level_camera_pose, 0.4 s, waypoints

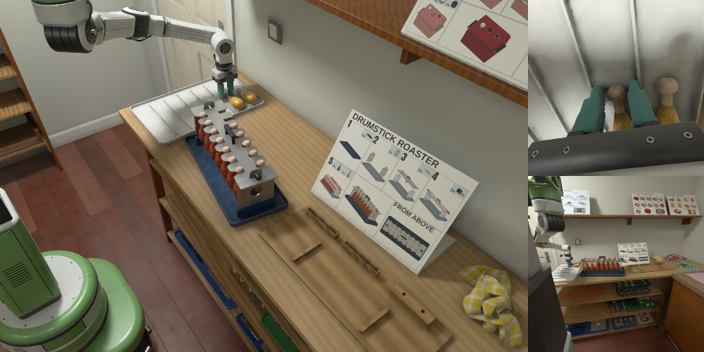R -160 980 1549, 0 100 0, 81 0 59, 33. Base. Camera 1905, 0 68 73, 100 0 0
R460745637500600500581500559033 B500500500

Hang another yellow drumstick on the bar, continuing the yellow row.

R460746637500600500581500559023
